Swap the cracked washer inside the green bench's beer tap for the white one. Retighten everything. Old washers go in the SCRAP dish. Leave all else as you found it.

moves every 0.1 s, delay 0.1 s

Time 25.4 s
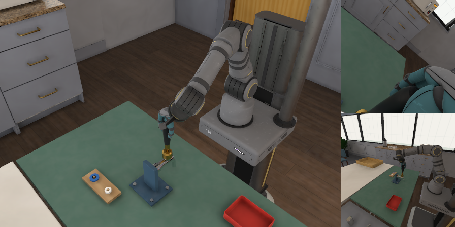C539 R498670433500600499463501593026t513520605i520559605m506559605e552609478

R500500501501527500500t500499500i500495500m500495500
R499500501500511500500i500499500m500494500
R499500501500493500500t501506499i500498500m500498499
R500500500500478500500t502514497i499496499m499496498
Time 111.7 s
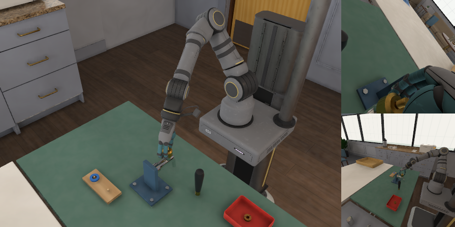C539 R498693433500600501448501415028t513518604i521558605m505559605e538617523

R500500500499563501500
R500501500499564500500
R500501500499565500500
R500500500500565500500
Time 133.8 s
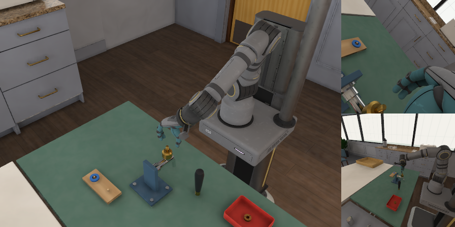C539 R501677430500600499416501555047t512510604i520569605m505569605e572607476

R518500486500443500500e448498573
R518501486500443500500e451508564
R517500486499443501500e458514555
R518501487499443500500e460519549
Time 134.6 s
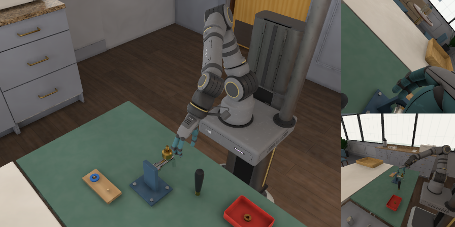C539 R514677421500600500430500428046t512510604i520569605m505569605e541612517

R516510487500443500500
R516511488500444500500
R516513488499446500500
R515514489499450500500e458555479
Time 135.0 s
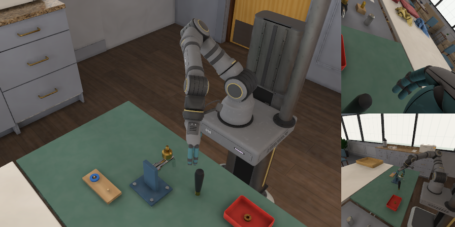C539 R520680417500600500491500400046t512510604i520569605m505569605e522629521

R511516491499461500500e470544478
R508516494500473500500e481530483
R504511497500486500500
R502505499
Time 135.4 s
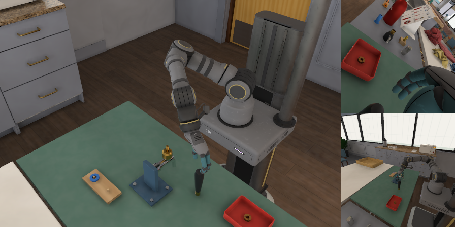C539 R524686413501600499540499408046t512510604i520569605m505569605e510645514

hold
hold
hold
R499510500500500501500
R499521500
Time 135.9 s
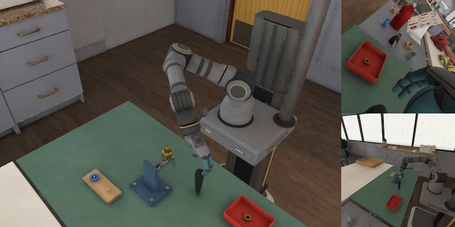C539 R525687413501600499545499411046t512510604i520569605m505569605e509647513

R499535500
R499543500t501503500i500497500m500497500
R499541500t501505500i500495500m500495500e496514498
R499533500i500495500m500495500e496514498
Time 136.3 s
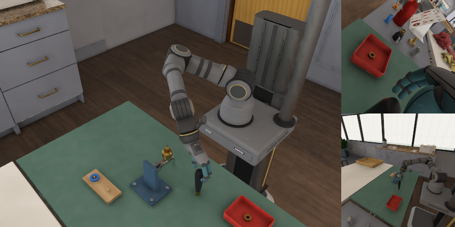C539 R524697413500600500545500411046t512510604i520568605m505568605e508649514

R499520499t500504500i500495500m500495500e497510498
Rt500504500i500495500m500495500e499503499
Ri500495500m500495500
Rt500503500i500495500m500495500
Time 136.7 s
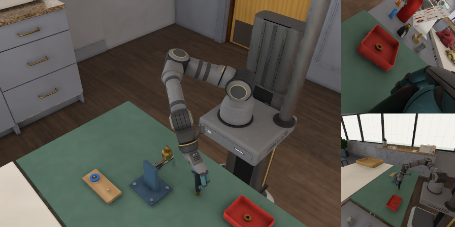C539 R524706413500600500545500411034t513515604i520562605m505562605e507653513

Rt500503500i500495500m500495500
Rt500503500i500495500m500495500
Rt500504500i500495500m500495500
R500498500t500504500i500495500m500495500
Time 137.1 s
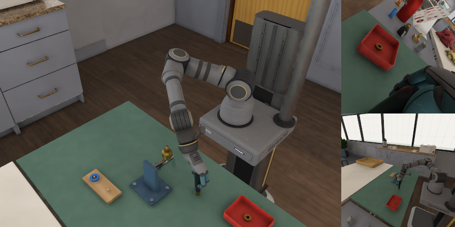C539 R524706413500600499545500411024t513519604i520556605m505555605e507653513

R500490500501499500500t500499500i500500499m500497500
R499478501501498500500t500507499i499496499m500497499
R497461503500492500500t501516496i499493498m500494497
R493447506500484500500t502522493i498490497m500492495
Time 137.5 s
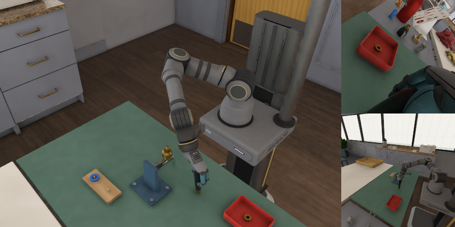C539 R524702413500600500546500411022t513519605i520554605m505553606e507651513

R488437509500476500500t502520494e497502488
R484434512500470499500t502520494i498488497m499490496e496501481
R478434517500465499500e496499474
R471438523500462499500e498494470
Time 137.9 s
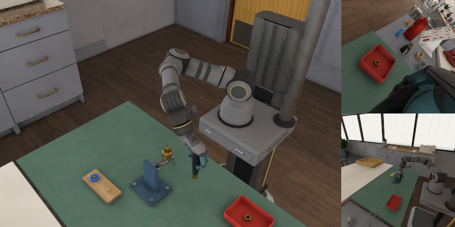C539 R521684416500600500566500425020t513521604i520554605m505553605e507651510

R463449530500460500500
R457461534500461500500e503485473
R457478534500466500500e506481482
R462492530501474500500e506481488
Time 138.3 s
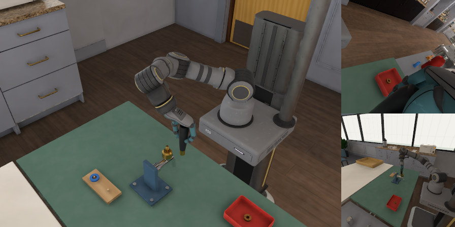C539 R507664426500600499594500467020t513521604i520554606m505552605e507647499

R474505521501484500500e505486496
R485511511501491500500e505490501
R494511505
R498506501500499501500
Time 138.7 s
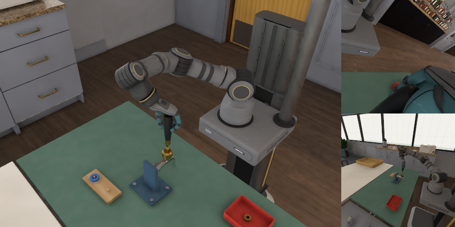C539 R499665433501600500599499485020t513521604i520554606m505552605e508643498

hold
hold
hold
R500501501
R501503501
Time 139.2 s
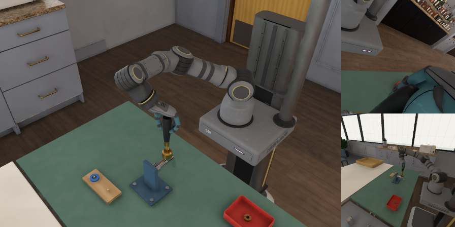C539 R498666433500600500599500486020t513521604i520554606m505552605e508643499

R501505501e502496503
R500505501e503494503
R500504500e503494502
hold
